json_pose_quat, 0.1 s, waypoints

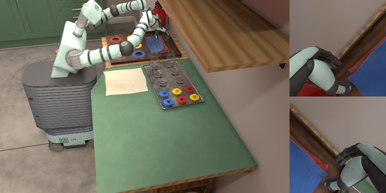R 740 -29 106, 4 0 -100, 100 2 4, 44, tips 12 11 105, 18 67 106, 3 68 106. L 732 180 107, 3 0 -100, -100 -2 -3, 44, tips 12 -11 104, 18 -67 105, 4 -68 105. Base. Camera 394 -1583 943, 11 75 -65, 99 -15 0
{"right": {"position": [0.740, -0.029, 0.106], "rotation": [0.013, 0.701, 0.713, 0.012], "gripper": 0.044, "thumb": [0.012, 0.011, 0.105], "index": [0.018, 0.067, 0.106], "middle": [0.003, 0.068, 0.106]}, "left": {"position": [0.732, 0.180, 0.107], "rotation": [0.011, -0.713, 0.701, -0.011], "gripper": 0.044, "thumb": [0.012, -0.011, 0.104], "index": [0.018, -0.067, 0.105], "middle": [0.004, -0.068, 0.105]}, "base": [0.000, 0.000, 0.000]}

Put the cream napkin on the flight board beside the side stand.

{"right": {"position": [0.686, -0.051, 0.106], "gripper": 0.046, "thumb": [0.012, 0.010, 0.105], "middle": [0.003, 0.069, 0.106]}, "left": {"position": [0.687, 0.146, 0.107], "gripper": 0.047, "middle": [0.004, -0.069, 0.105]}}
